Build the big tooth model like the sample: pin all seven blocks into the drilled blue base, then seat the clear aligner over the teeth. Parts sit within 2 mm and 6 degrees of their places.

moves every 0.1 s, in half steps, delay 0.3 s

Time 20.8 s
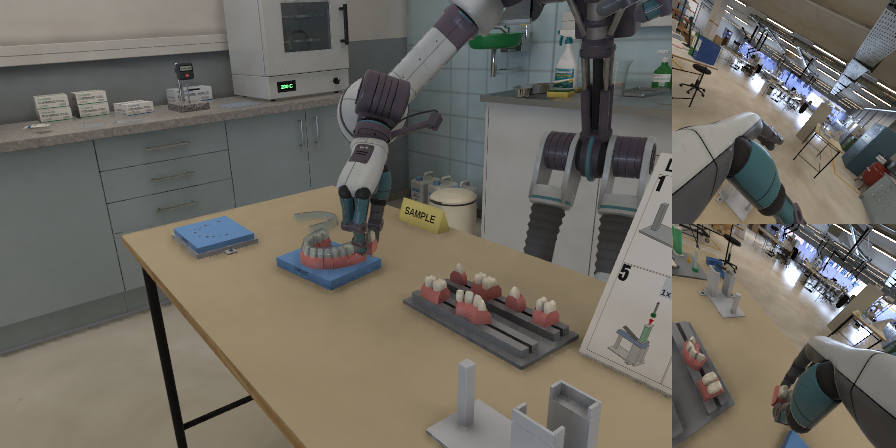C520 R507585467499600500452500413012t522536653i523581655m509555579e520556599 L582497412410539519522505597119t521513652i530370654m506370654e709562465

R395500593500476498500
R393498593500474498500
R392500591500476498500
R394500591500476500500
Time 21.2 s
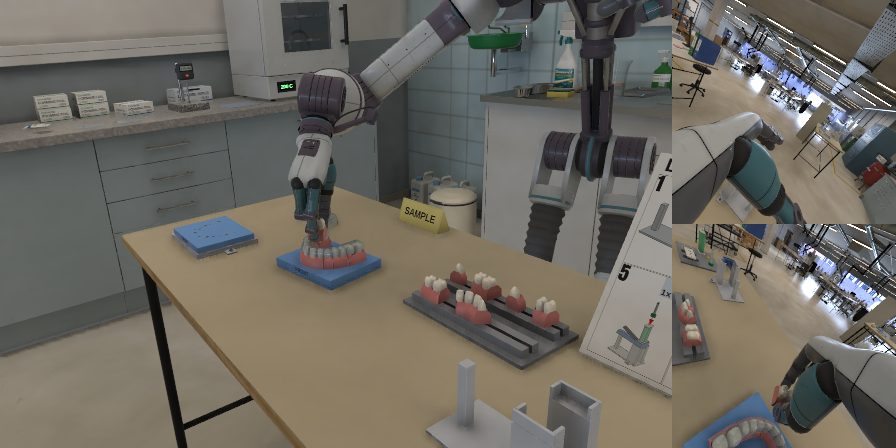C520 R486585486499600500468500405012t522536653i523581655m509555579e511545620 L582497412410539519522505597119t521513652i530370654m506370654e709562464

R396500590500476500500
R394500591500476498500
R396500590500476498500
R398500588500476500500
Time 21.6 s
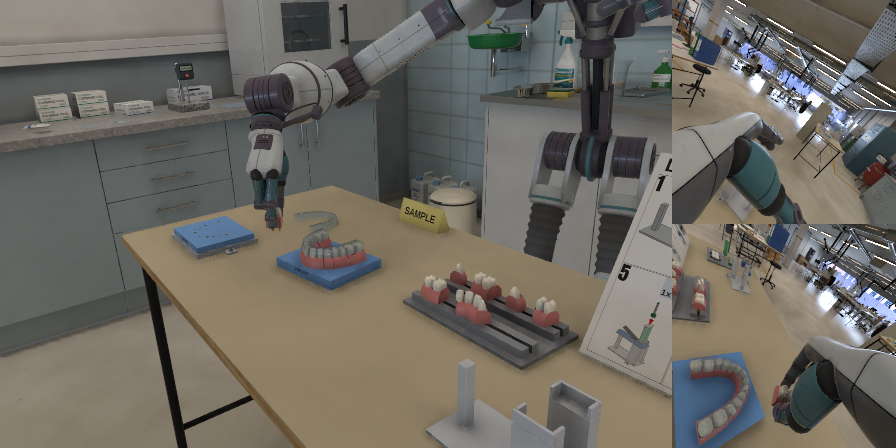C520 R464585506499600500487500401012t522536653i523581655m509555579e506534635 L582497412410539519522505597119t521513652i530370654m506370654e709562464

R400502586502476500500
R411508578502478500500
R423512566502482502500
R448520544502488502500
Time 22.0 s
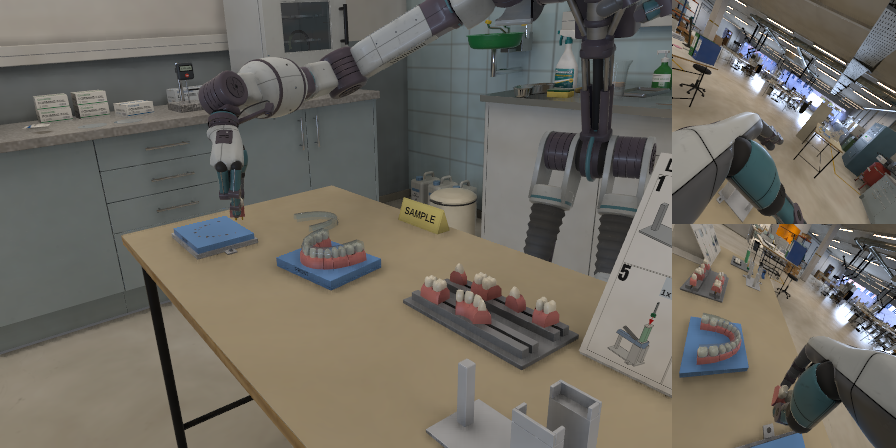C520 R442585525500600499505499400012t522536653i523581655m509555579e504528641 L582497412410539519522505597119t521513652i530370654m506370654e709562464

R471520523502494502500
R489516510
R497508505502498502500
hold
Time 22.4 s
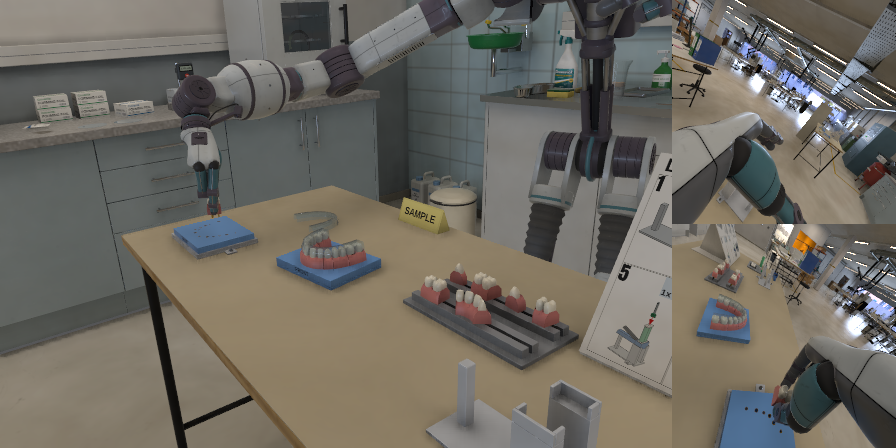C520 R428588538500600499517499401012t521536653i523581655m509555579e502527637 L582497412410539519522505597119t521513652i530370654m506370654e709562464

hold
hold
R500516498
R500532500
R500538500
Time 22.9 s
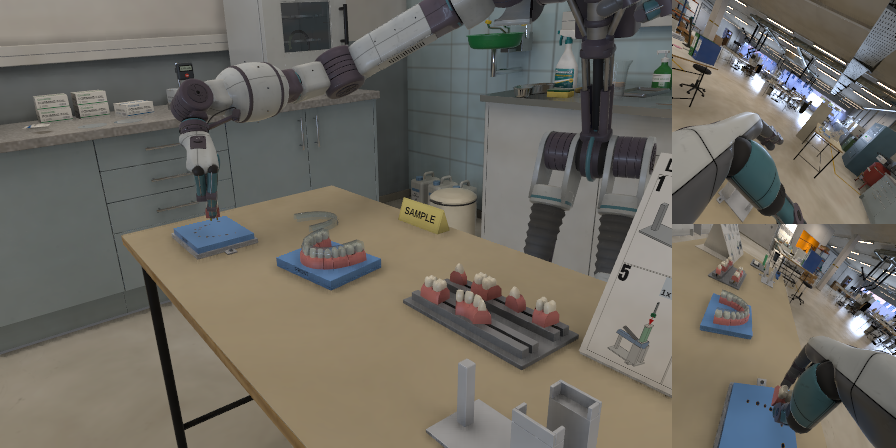C520 R427590539500600500518500402012t522536653i523581655m509555579e502527636 L582497412410539519522505597119t521513652i530370654m506370654e709562464

R498530500
R500524500
R502518500
R500514500
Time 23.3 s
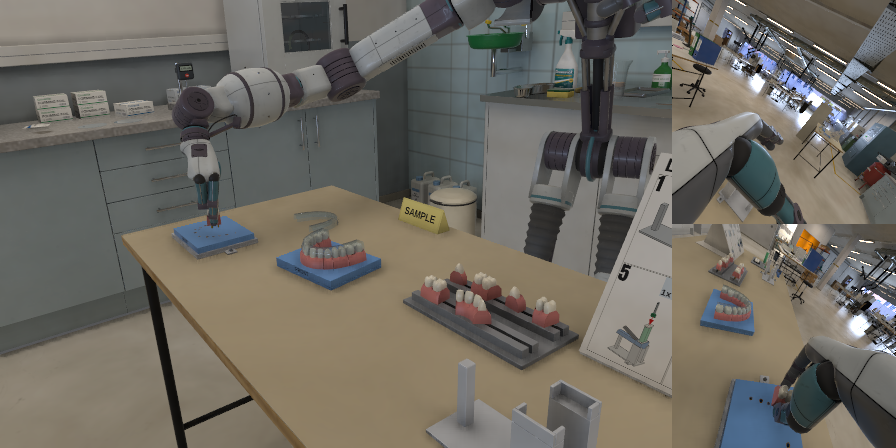C520 R427595539500600500518500402012t522536653i523581655m509555579e503529634 L582497412410539519522505597119t521513652i530370654m506370654e709562464

R500510500
R500506500
hold
hold
